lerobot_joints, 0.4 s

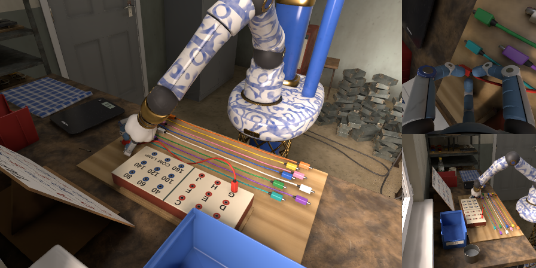R joints -7 46 -26 100 -32 35 -72, 522 -257 20, -3 -60 -80, 4 80 -60, 16, tips 0 -16 133, 14 7 132, -14 7 132. Torso joints 575. Base. Camera 968 263 521, -71 -41 -58, -52 85 3
{"j1.pos": -6.8, "j2.pos": 46.3, "j3.pos": -26.3, "j4.pos": 100.0, "j5.pos": -32.3, "j6.pos": 35.2, "j7.pos": -72.1, "grip.pos": 11, "thumb_x.pos": 0.0, "thumb_y.pos": -16.4, "thumb_z.pos": 132.7, "index_x.pos": 14.2, "index_y.pos": 7.3, "index_z.pos": 132.2, "middle_x.pos": -14.1, "middle_y.pos": 7.5, "middle_z.pos": 132.4, "t1.pos": 575.4, "forward.pos": 0.0, "left.pos": 0.0, "turn_left.pos": 0.0}

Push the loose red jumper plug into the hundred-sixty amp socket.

{"j1.pos": -6.8, "j2.pos": 46.5, "j3.pos": -26.3, "j4.pos": 99.9, "j5.pos": -32.3, "j6.pos": 35.1, "j7.pos": -72.1, "grip.pos": 5, "thumb_x.pos": 0.0, "thumb_y.pos": -11.4, "thumb_z.pos": 132.7, "index_x.pos": 10.1, "index_y.pos": 5.2, "index_z.pos": 132.3, "middle_x.pos": -10.1, "middle_y.pos": 5.4, "middle_z.pos": 132.4, "t1.pos": 575.3, "forward.pos": 0.1, "left.pos": 0.2, "turn_left.pos": 0.0}
